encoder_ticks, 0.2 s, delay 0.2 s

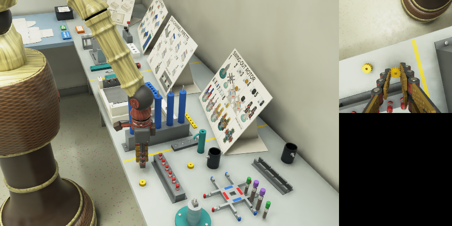R joints 48 40 36 73 0 31 -35, 445 -467 46, 0 0 -100, 24 97 0, 21. Torso joints 340. Base. Camera 206 -1293 886, 31 75 -59, 93 -36 3
2599,2498,2458,2880,2047,2404,1652,21,340,0,0,2048

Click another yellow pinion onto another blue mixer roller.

2593,2380,2429,2941,2047,2491,1659,0,340,0,0,2048
